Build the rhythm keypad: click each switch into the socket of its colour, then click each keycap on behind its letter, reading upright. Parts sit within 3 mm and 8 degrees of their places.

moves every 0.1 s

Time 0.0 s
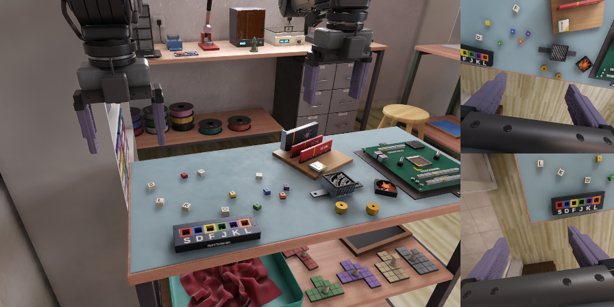C530 R458560362500600500596500526094e436508449 L551553398500600500596500527094e547511488

hold
B501504502
B504514507
B507527513
B509539518
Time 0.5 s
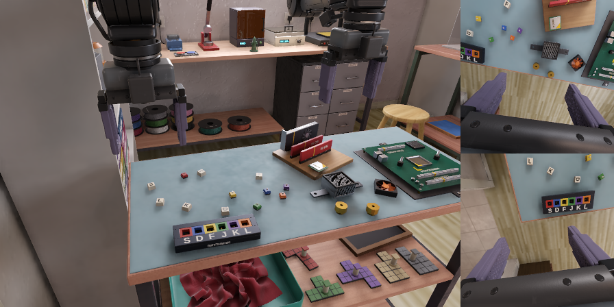C530 R467559361500600500596500528094e444508448 L559553400500600500596500529094e554511489

B511549523
B513555526
B514558527
B514557527
B513552525
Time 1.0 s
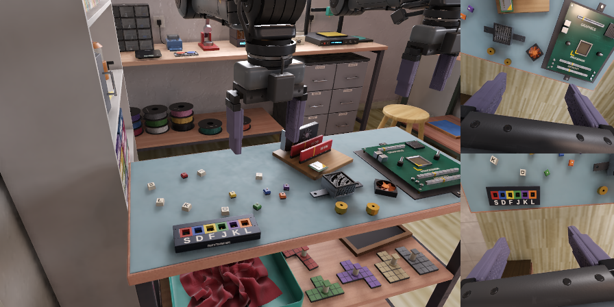C530 R519560363500600500592500539094e481508447 L606553411500600500592500539094e587511498

B511545521
B508536517
B505524512
B502510505
hold
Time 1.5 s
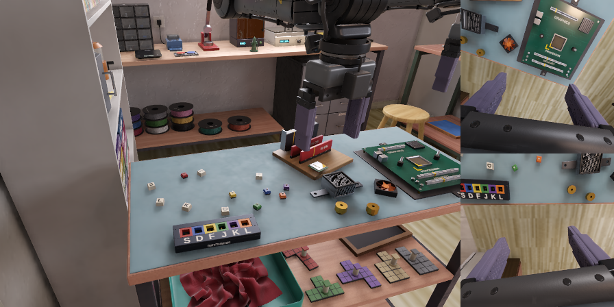C530 R540560365500600500590500543094e503508448 L626553418500600500590500543094e605511505

hold
hold
hold
hold
hold
R500501500 L500501500
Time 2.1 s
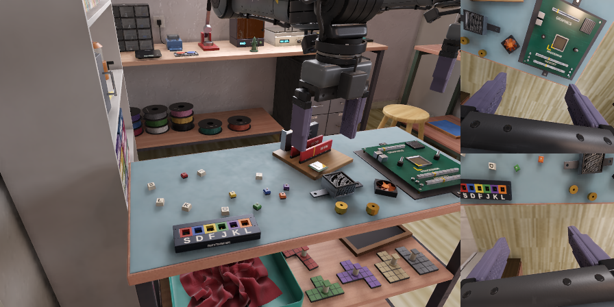C530 R539560365500600500590500543094e502508448 L625553418500600500590500543094e605511505

R500507500e500507500 L500507500e500507500
R500516500e500516500 L500516500e500516500
R500522501e500521500 L500522501e500521500
R500523500e500521500 L500523500e500521500
R500522500e500520500 L500522500e500521500
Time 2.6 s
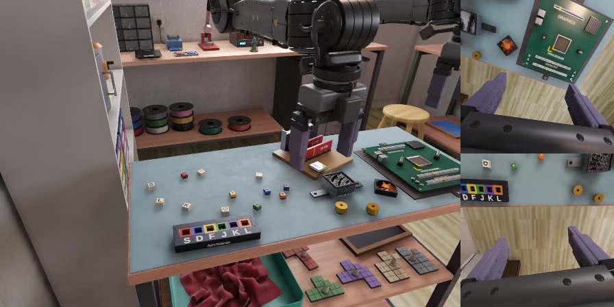C530 R539570365500600500590500543094e503516448 L625563418500600500590500543094e605519505

R500517500e500520500 L500517500e500520500
R500508500e500514500 L500509500e500513499
hold
R500500499
hold
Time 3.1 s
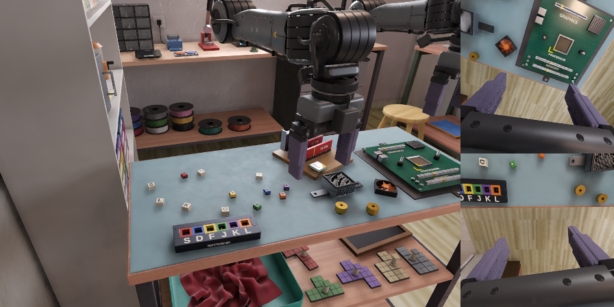C530 R539573365500600500590500543094e502522448 L625567418500600500590500543094e605525505

hold
R500504500500500500460
R500510502500499500460
R499521509500495500460
R499531516500490500500
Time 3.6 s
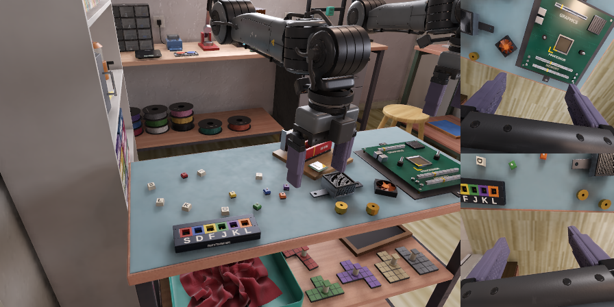C530 R539580368500600500588500548091e502522449 L625567418500600500590500543094e605525505

R499533526500484500500
R498531533500479500460
R497528537500476500460
R497525539500475500472
R498523540500474500500
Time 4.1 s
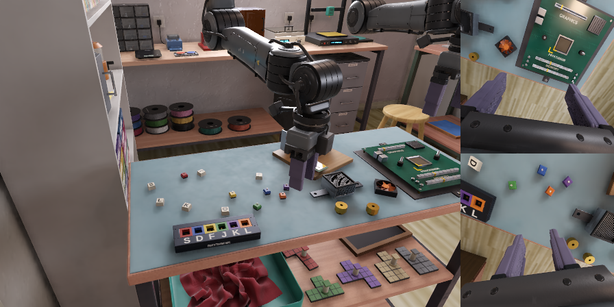C530 R538595385500600500564500577040e496529464 L625567418500600500590500543094e605525505

R498523541500474500500
R497522540500474500500
R496522539500475499500
R497523534500478499500
R499523527500483500500
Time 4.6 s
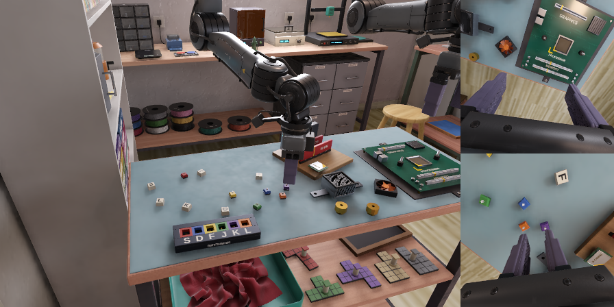C530 R537609408500600500518500598027e486532478 L625567418500600500590500543094e605525505

R499516514500490500500
R499509505
R500504501
hold
hold
R500500500
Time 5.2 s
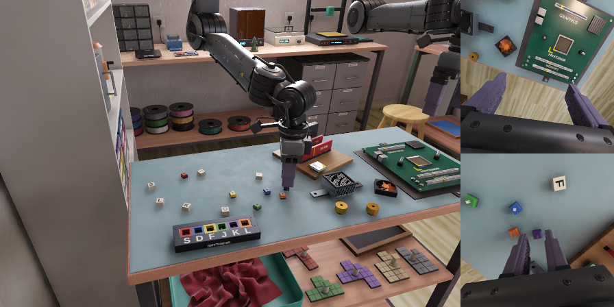C530 R536612411500600500512500599027e483532479 L625567418500600500590500543094e605525505

R500502500
R499508500
R499513499
R499510500
hold
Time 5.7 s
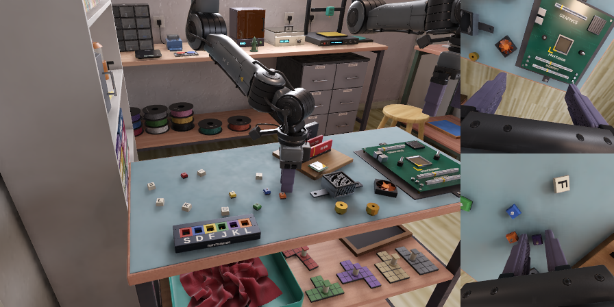C530 R536616411500600500512500599027e483532477 L625567418500600500590500543094e605525505

hold
hold
R500500499500500500473
hold
R500500500
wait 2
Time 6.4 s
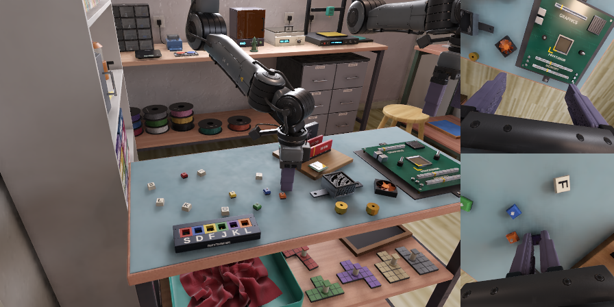C530 R536616410500600500512500599014e483532477 L625567418500600500590500543094e605525505

hold
R499495498500499500500
R496485495500498500500
R488480487500496500500
R478480477501494501500
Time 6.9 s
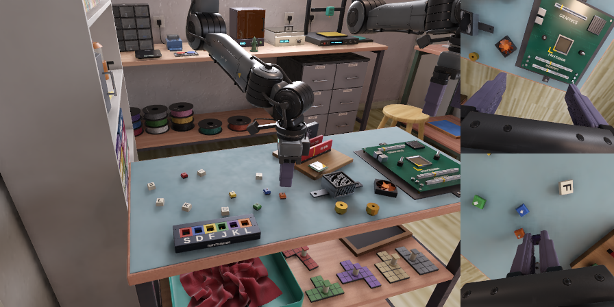C530 R534611408500600500509500600013e483532478 L625567418500600500590500543094e605525505

R471484468501492501500
R469490464500491500500
R468496464500491500500
R467499464500491500500
R467501464499492500500
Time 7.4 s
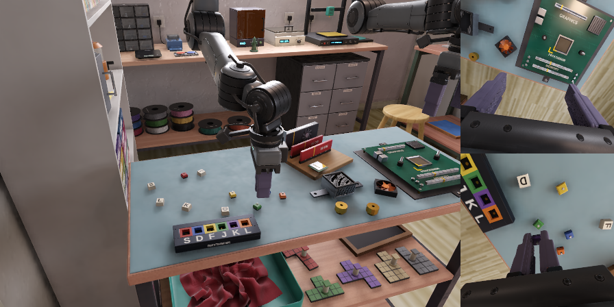C530 R516606389500600501492499600013e483530467 L625567418500600500590500543094e605525505

R467503464499492500500
R471504468500492500500
R477504474500494500500
R485504483500496500500
R492503491
